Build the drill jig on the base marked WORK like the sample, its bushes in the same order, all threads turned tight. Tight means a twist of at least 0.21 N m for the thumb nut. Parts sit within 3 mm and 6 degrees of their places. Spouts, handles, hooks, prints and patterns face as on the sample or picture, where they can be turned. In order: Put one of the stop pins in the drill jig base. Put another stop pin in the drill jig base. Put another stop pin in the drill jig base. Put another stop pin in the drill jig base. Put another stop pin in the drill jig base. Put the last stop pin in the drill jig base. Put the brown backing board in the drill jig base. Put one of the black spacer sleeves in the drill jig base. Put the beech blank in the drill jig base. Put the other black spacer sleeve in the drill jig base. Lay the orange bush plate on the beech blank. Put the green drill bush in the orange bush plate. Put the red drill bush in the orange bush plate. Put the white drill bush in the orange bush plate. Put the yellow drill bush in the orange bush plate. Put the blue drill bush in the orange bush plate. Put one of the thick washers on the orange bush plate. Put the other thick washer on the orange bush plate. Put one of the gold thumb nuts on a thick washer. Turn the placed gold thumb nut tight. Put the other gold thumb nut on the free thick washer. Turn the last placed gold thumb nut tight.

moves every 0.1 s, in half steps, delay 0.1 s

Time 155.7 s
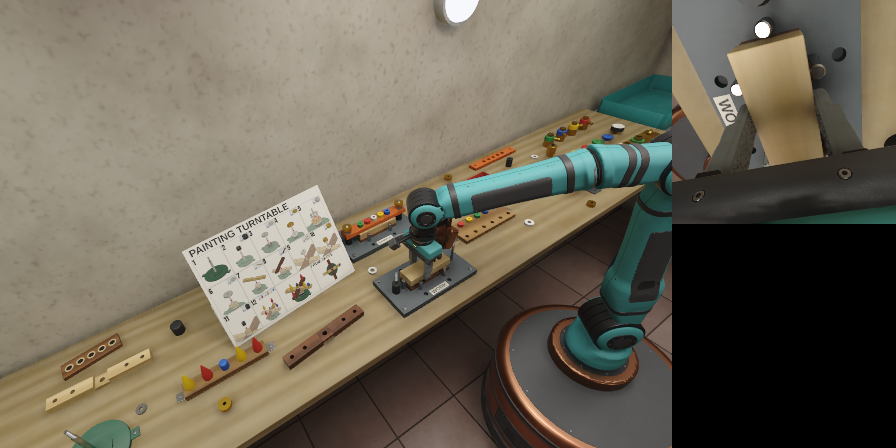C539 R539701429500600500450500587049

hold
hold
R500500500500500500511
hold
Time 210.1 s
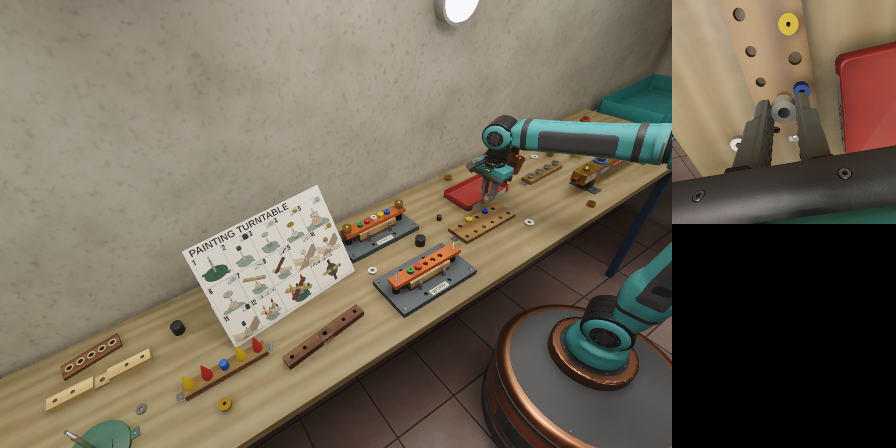C539 R601685486501600501450500587019

R401486404
R401486404
R401488404
R402488402
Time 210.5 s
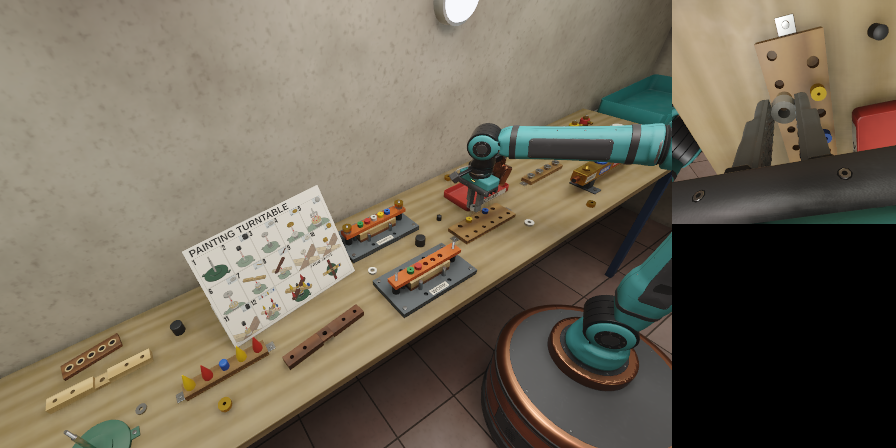C539 R586683472500600501450500587019

R402486402
R402486402
R401486404
R401490404
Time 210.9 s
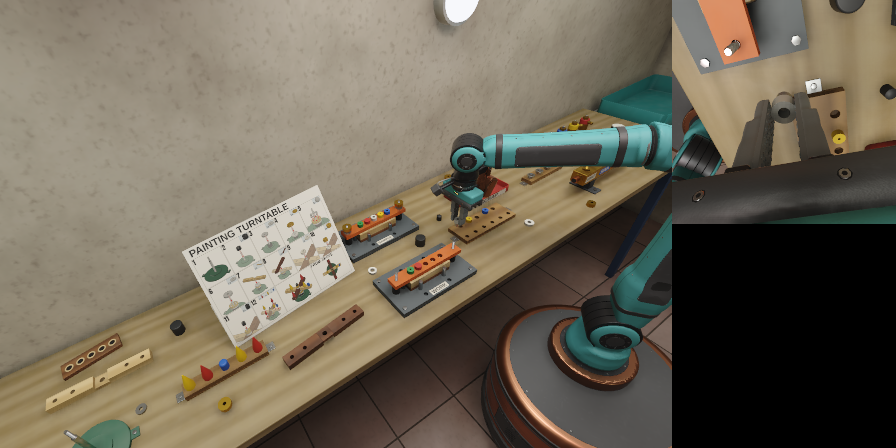C539 R569680455500600501450500587019

R403494405
R406504407
R412516412
R431534432
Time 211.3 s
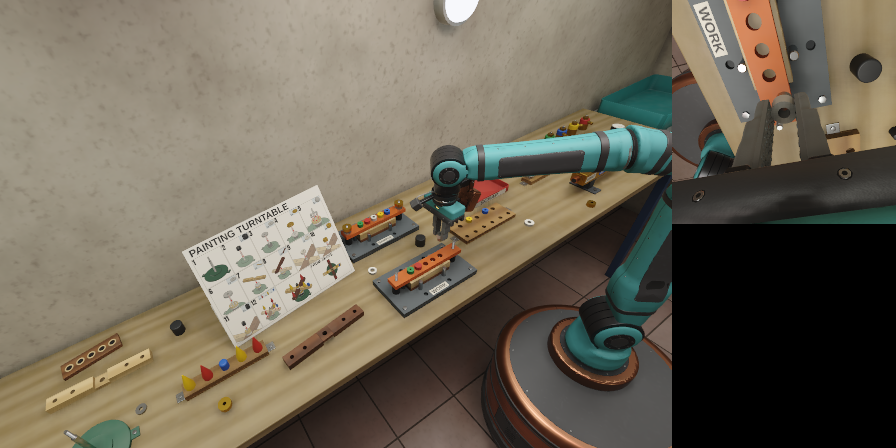C539 R552680439500600501450500587019

R454550455
R478548478
R493536492
R499518497
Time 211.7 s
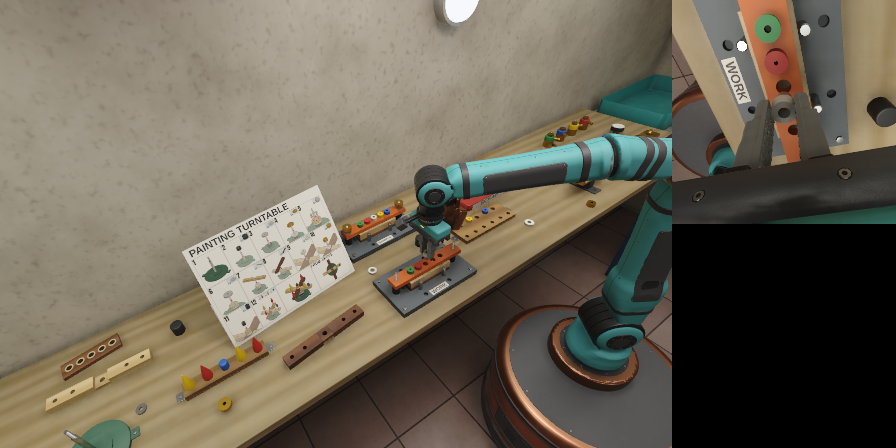C539 R544688431500600500450500587019

hold
R501500498
hold
hold
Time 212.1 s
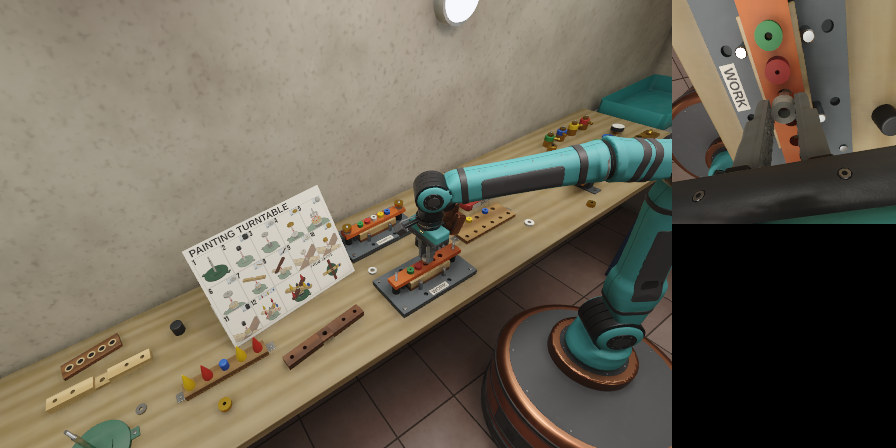C539 R544689431500600500450500587019

R503502499
R502508501
R502514501
R502518501
R503522499
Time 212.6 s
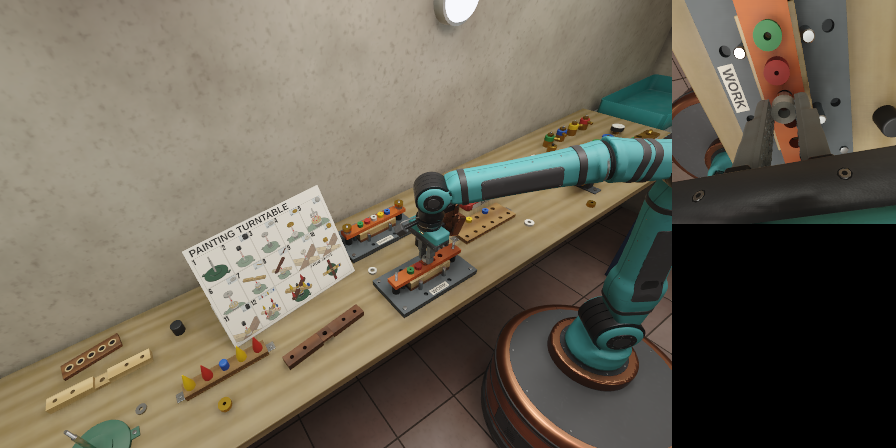C539 R544691431500600500450500587019

R501522498
R501522498
R501518498
R503514499
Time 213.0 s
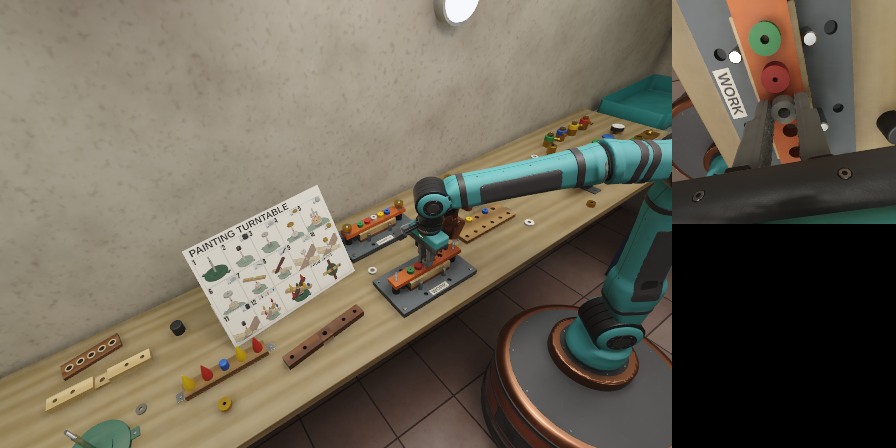C539 R544694431500600500450500587019

hold
R503506499
R501498498
hold
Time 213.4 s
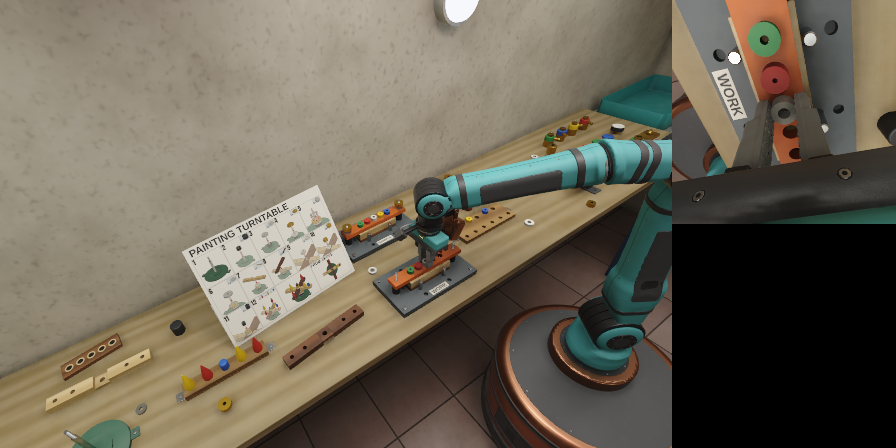C539 R544694431500600500450500587019

hold
hold
R504498498500500500515
hold
hold
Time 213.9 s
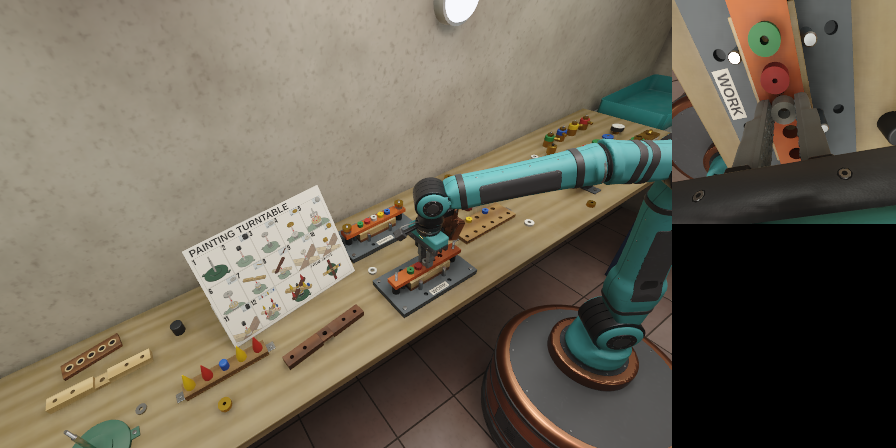C539 R544694431500600500450500587034

R501496498
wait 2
R501492498
R501480498
R508462507
